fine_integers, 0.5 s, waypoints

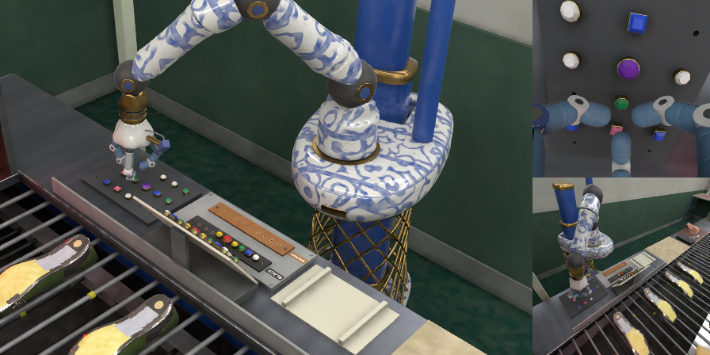R 326 -420 30, -2 -8 -100, 78 -63 3, 22, tips 0 -19 132, 16 10 133, -16 9 133. Base. Camera 1563 471 1068, -75 -34 -57, -42 91 2
32617,-41991,3033,27794,13235,-789,2200,0,-1920,13243,1620,971,13262,-1643,939,13278,0,0,0

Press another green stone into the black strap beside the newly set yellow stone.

32657,-41849,447,27791,13225,-794,2196,0,-1935,13248,1641,993,13277,-1597,876,13219,-2,-2,0
